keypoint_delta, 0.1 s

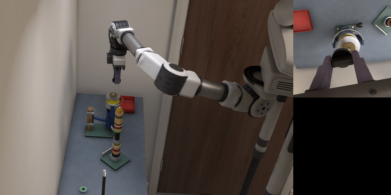R -31 909 1451, 0 100 0, 16 0 -99, 35. Camera 1189, 6 56 82, 99 -10 0

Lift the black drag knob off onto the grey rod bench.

R510508518513500466487500535
